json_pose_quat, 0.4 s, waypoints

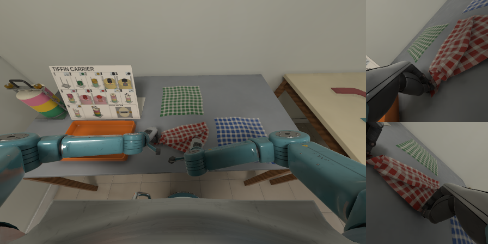R 352 -55 23, 1 0 -100, 96 -28 1, 0, tips 13 43 122, 17 54 124, 4 53 123. L 417 149 14, 0 0 -100, -99 14 0, 0, tips 14 -52 122, 22 -48 125, 5 -51 125. Base. Head 0 55. Camera 127 0 611, 57 0 -82, 0 -100 0
{"right": {"position": [0.352, -0.055, 0.023], "rotation": [0.003, 0.798, 0.602, 0.001], "gripper": 0.000, "thumb": [0.013, 0.043, 0.122], "index": [0.017, 0.054, 0.124], "middle": [0.004, 0.053, 0.123]}, "left": {"position": [0.417, 0.149, 0.014], "rotation": [0.000, 0.657, -0.754, 0.002], "gripper": 0.000, "thumb": [0.014, -0.052, 0.122], "index": [0.022, -0.048, 0.125], "middle": [0.005, -0.051, 0.125]}, "base": [0.000, 0.000, 0.000], "head": [0.001, 0.961]}

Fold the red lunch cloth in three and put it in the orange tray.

{"right": {"position": [0.353, -0.072, 0.023], "rotation": [0.003, 0.784, 0.621, 0.002], "thumb": [0.018, 0.067, 0.111], "index": [0.019, 0.038, 0.117], "middle": [0.005, 0.048, 0.120]}, "left": {"position": [0.416, 0.149, 0.012], "rotation": [0.002, 0.655, -0.755, 0.001], "thumb": [0.018, -0.075, 0.110], "index": [0.019, -0.029, 0.115], "middle": [0.005, -0.040, 0.120]}, "head": [0.001, 0.960]}
